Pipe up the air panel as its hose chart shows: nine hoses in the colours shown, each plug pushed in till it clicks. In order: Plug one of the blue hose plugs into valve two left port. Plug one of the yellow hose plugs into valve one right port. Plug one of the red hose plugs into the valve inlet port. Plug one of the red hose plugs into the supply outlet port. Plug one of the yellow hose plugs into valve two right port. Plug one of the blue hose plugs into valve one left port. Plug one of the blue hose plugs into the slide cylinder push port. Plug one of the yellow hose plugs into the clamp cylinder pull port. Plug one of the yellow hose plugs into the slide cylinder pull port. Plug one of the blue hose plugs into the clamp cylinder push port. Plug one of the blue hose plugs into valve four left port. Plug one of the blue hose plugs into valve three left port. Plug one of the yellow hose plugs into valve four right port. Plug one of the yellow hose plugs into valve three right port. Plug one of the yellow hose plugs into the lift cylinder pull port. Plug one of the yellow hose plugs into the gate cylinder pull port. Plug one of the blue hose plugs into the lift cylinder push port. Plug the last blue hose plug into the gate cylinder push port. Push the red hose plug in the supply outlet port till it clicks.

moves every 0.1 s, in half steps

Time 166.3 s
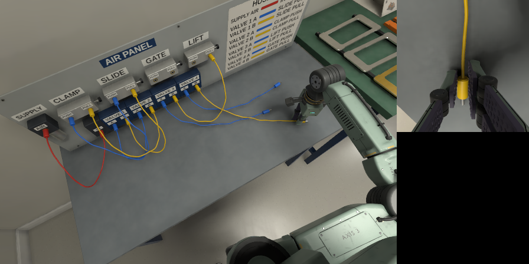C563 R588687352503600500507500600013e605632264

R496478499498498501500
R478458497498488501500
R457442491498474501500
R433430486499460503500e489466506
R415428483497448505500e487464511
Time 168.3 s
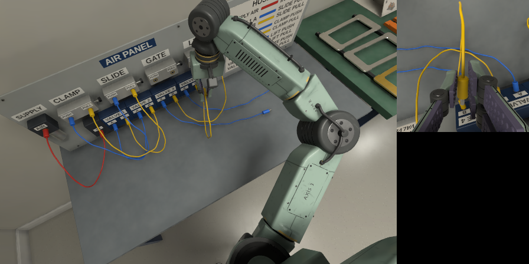C563 R493631351491600497403491478013e565611302

R397488554508448506500e401500551
R414500553506458505500e413502538
R436510550505474503500
R460518546504490501500
R474522542503496501500
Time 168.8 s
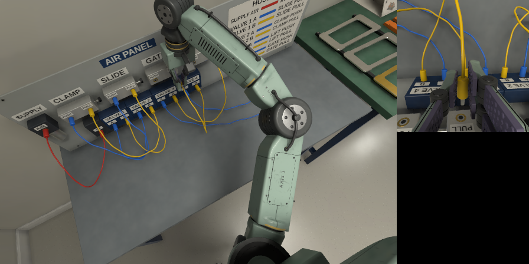C563 R474633363490599498412490453013e543612312

R487518531
R492512521
R497504509
R499502504
hold
hold
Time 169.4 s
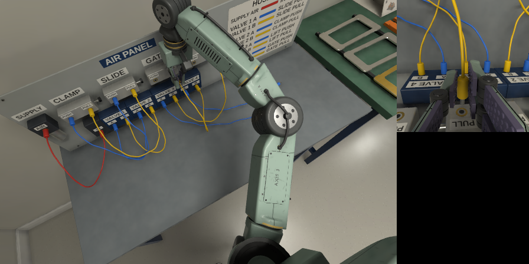C563 R472635367489599498413490453013e539614313

R500500506
R498500513
R494500514
R494500513503500501500
R495498510
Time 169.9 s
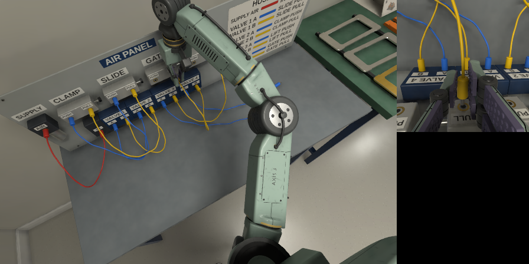C563 R472635369489599498413490453013e537614314

R495498510
R492500513
R492500519
R490500522
R492500521
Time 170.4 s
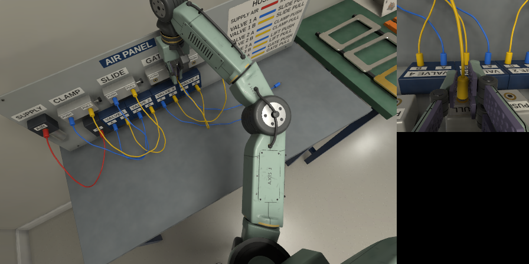C563 R470635372489599497413489452013e532614315

R493500519
R497500511
R499500504
R502500499
R504500499
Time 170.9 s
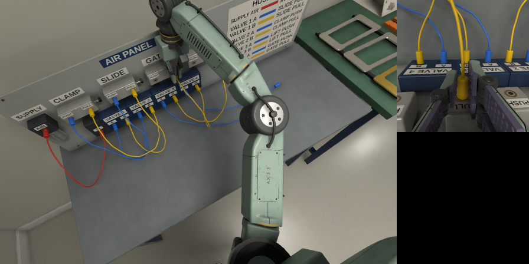C563 R470635373489599498413489452013e532614315

R504500499
hold
hold
R502500499499500498515
hold
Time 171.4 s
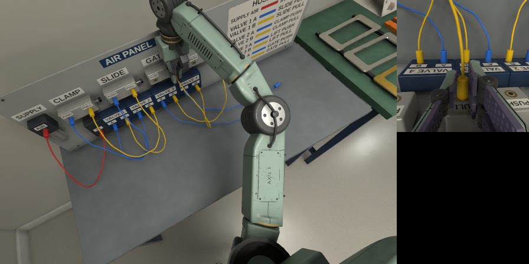C563 R470635373489599499413490452015e532614315

hold
R502500499500502500500
hold
hold
R501494496e503490495
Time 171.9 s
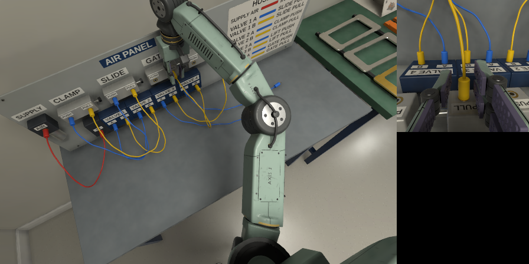C563 R470635373489599499413490453028e533614315

R505486490
R519474479500502500500
R535462470500506500500
R558464471497520499500
R583482478495536497500
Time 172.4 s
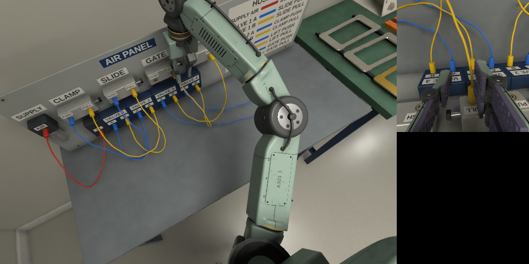C563 R479627367489599500408490461028e540610311

R603508488494550495500e584496473
R615524493494562494500e592502466
R618534494494564494500e588508466
R616540495494564495500e585514463
R612544496496564495500e580514460
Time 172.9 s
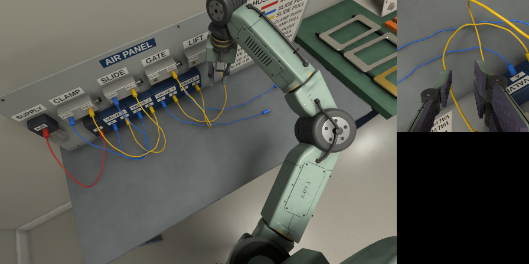C563 R509635365494600500402494516028e563611303

R610548496496564493500e573514458
R606560496498564492500e568518457
R599572496498564494500e564524458
R593578496499564496500e559528460
R591582496501566496500e556530459
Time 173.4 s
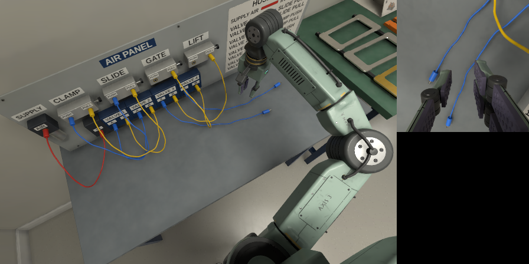C563 R535653364499600501427499569028e581617292

R587584495500564494500e549530461
R583580497500560494500e540526466
R571570498501552496500e533524471
R550548499501536497500
R527526498501522497500
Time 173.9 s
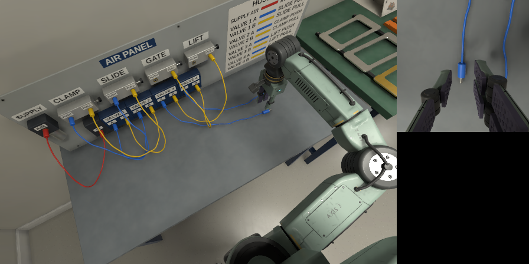C563 R553670364503600501464500593028e591624284

R510510499
hold
hold
hold
R500514500
R500530500
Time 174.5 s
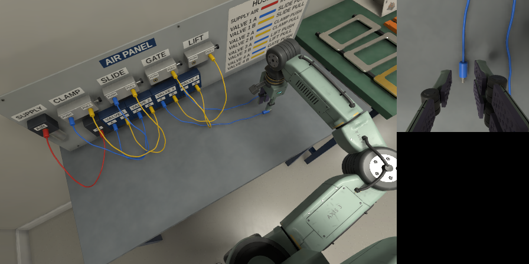C563 R554673363504600501466500594028e592625283

R503550501
R503558501e510526497
R500554500e508522498
R500540500e506518498
R500528500e504514499
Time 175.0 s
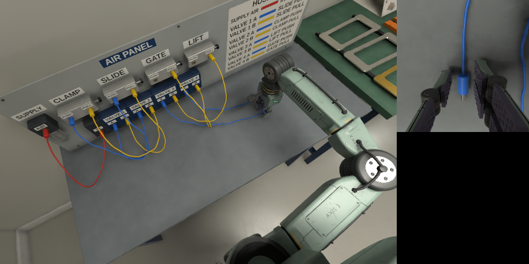C563 R554685364504600501466501594028e594631283

R500518500e503508497
hold
hold
hold
R501500502500500500472
hold
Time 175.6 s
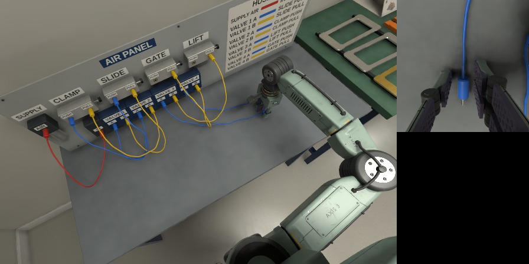C563 R554687364504600501466500594026e594632283

R500500500
hold
hold
hold
hold
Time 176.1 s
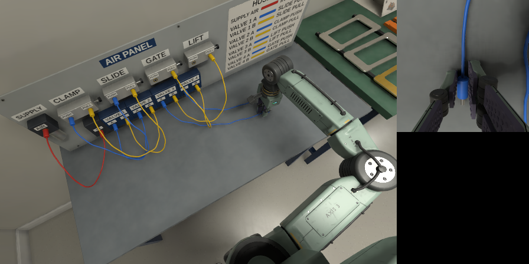C563 R554687364504600501466500594013e594632283

hold
hold
hold
R500490500
R497476497500496500500
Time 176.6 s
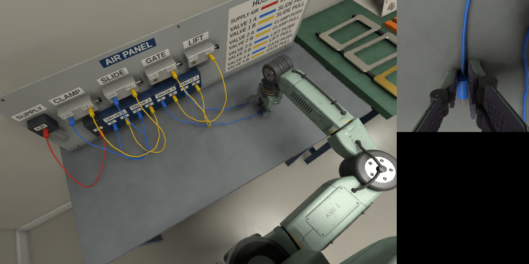C563 R554685364504600501466500594013e594632283

R486452490500484500500
R472432477500470500500
R457418463499454503500e495460491
R445410452498440501500
R435404447498432501500
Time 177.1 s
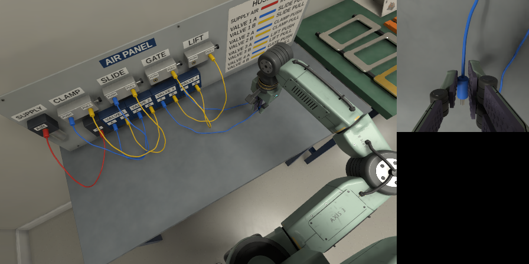C563 R544666355503600503433500574013e593624281

R430408447498430501500
R429412455498430501500e479470513
R424416474498432501500e466466525
R417418503498430501500e446466549
R414426532498430501500e428472565
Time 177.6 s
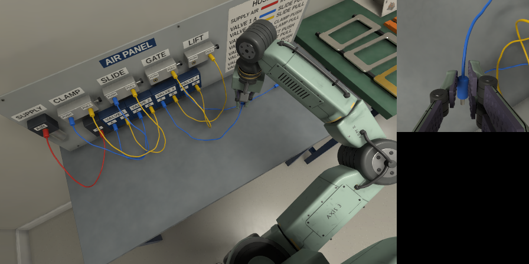C563 R524643349501600503402500521013e586615286

R410436552500430500500e414478574
R407444563502432499500e402480573
R406454568503434501500e397484566
R409468569503438501500e397488558
R424488564504452501500
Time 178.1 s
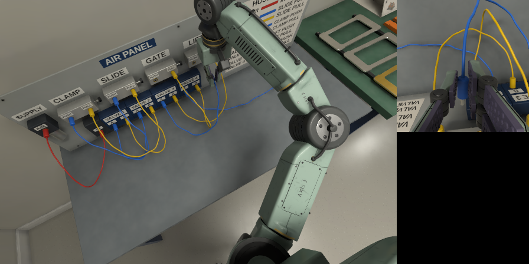C563 R500631365498600502407499462013e560610304

R441504559504468499500
R459516551504484499500
R474522544
R485518532
R490512522
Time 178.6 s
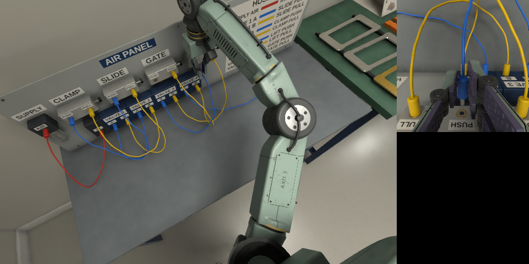C563 R492634376499600503412500453013e545612311

hold
hold
hold
hold
R498500507501498502500
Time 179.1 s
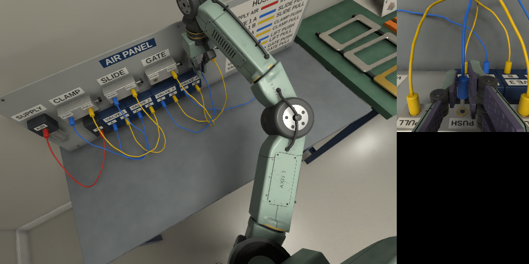C563 R491635377498600504412500453013e544612312

R495500512499498503500
R494500513
R493500511
R493500511
R495500512
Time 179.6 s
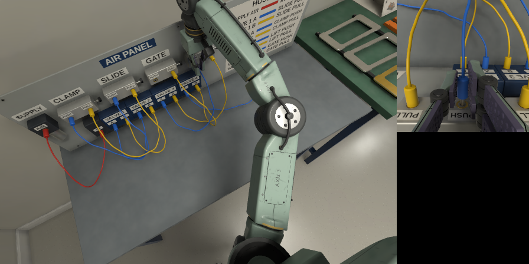C563 R490635380497600503412499452013e540612313

R494500514
R491500518502500499500
R490500520
R490500520
R491500518
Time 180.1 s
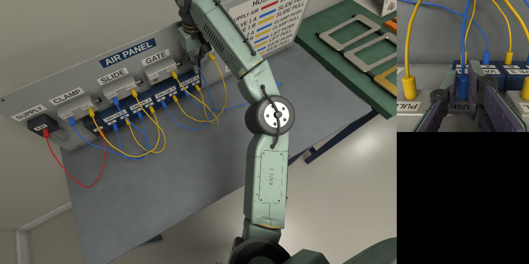C563 R488635383498600502412499452013e534612314

R495500510
R499500504e511494494
R503500497e521494493
Re517494495
hold
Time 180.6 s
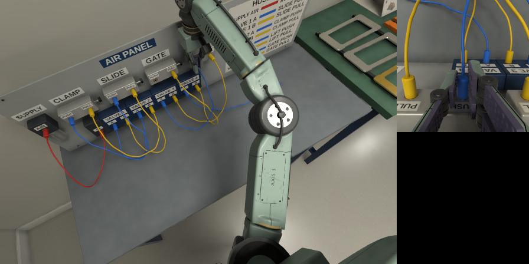C563 R488635383498600504412500452013e536611313

hold
hold
R501498497500500500515
hold
hold
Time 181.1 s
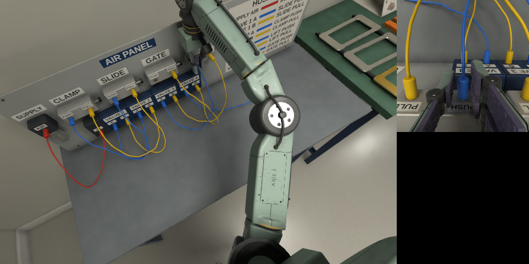C563 R489635383498600504412500452023e537611313

hold
hold
hold
R503496495
R507486489
R517472480500502500500
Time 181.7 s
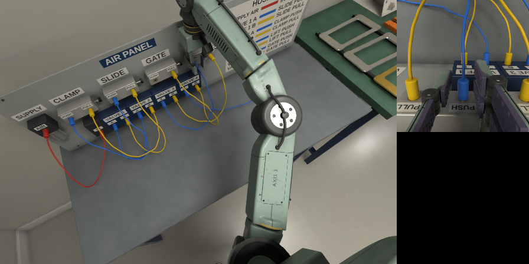C563 R490633381498600504412500452028e538611312

R531460471498508501500
R557466474498518501500
R586484485498532501500
R607506500497546499500
R616524509497554499500e568508476
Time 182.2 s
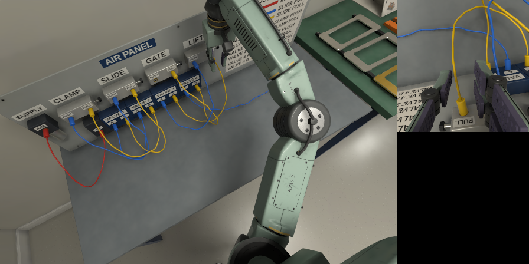C563 R509628377499600503403499477028e550609308

R618536515497556499500e565512475
R615544518498556501500e560520479
R612552523500556500500e552526486
R610560528499556498500e543528489
R605566532499556498500e532528494
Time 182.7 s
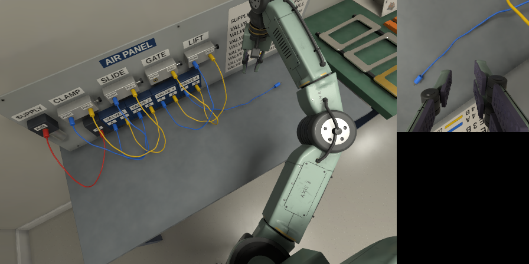C563 R539642384500600502404500528028e565614303

R599568534500556500500e525530498
R596574537502558499500e520534502
R590576538501556497500
R586580540501556497500
R580580540502554499500
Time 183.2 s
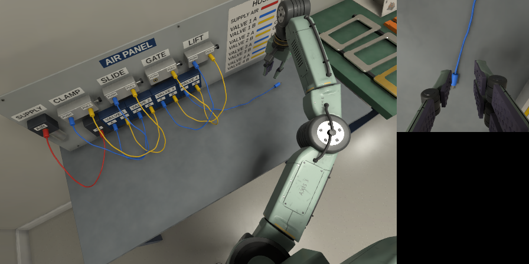C563 R563662393502600502431500572028e569624305

R565566532502544499500
R543546524501530497500
R524526515501516497500
R509510508501506497500
hold
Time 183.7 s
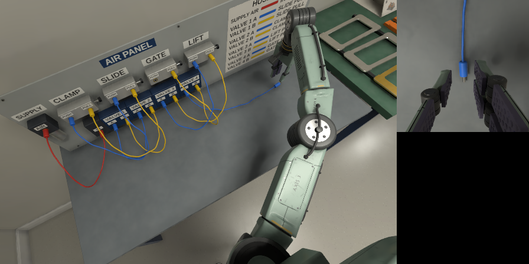C563 R572671398503600502447500585028e565629309

hold
hold
hold
R500514500500498500500
R500530500500496500500
R501552502500494500500
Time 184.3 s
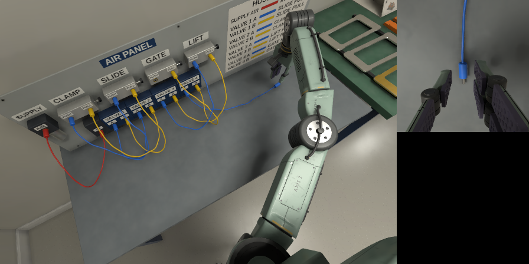C563 R572674398503600502445500584028e566631308

R501560502501492502500e519524494
R500556500
R502542499500496500500
R500528500
R500516500
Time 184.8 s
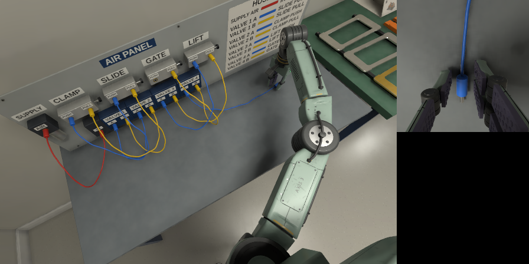C563 R572686398503600502441500581028e570636307

R500506500
R500502500
R500500500500500500472
hold
R500500500
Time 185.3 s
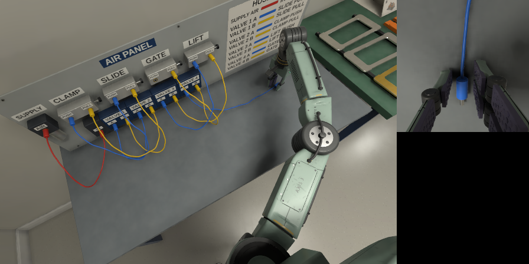C563 R572687398503600502442500581024e570637307

hold
hold
hold
hold
hold
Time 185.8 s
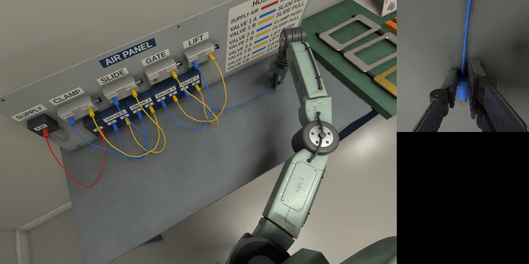C563 R572687398503600502442500581013e570637307

hold
hold
R500490500
R497478497500498500500
R486460481501492502500
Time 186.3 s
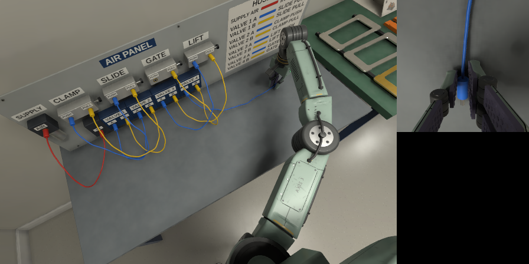C563 R572685398503600502441500581013e570636307

R474448464499486503500
R459438444497478505500
R443436428496472508500e549468455
R436436418494468508500e546470452
R435436416495466510500e538470454
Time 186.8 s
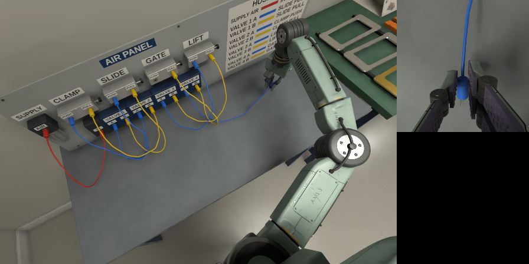C563 R560669383499600501426498567013e582629296

R435440414495466510500e532456450
R434442412497466509500e528460455
R432444412497466509500e523474461
R430446413497466509500e517480469
R430448411497466509500e515486474
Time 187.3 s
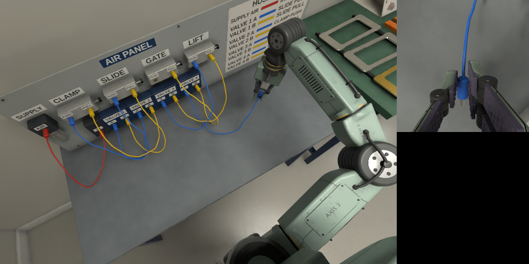C563 R543654360492600499409493541013e589620285

R428450414497468511500e511492482
R420452421497468511500e503490491
R412454427499466511500e492488502
R405458438499466511500e482488516
R397460447499466511500e473488527
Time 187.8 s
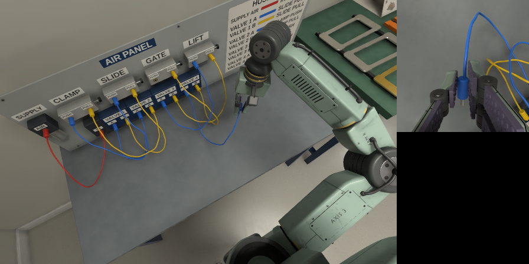C563 R521642340484599495402485513013e589617283

R392462465501466510500e459486542
R388466485502466512500e446488553
R386470511504466511500
R388474531504468511500
R386476545506468511500
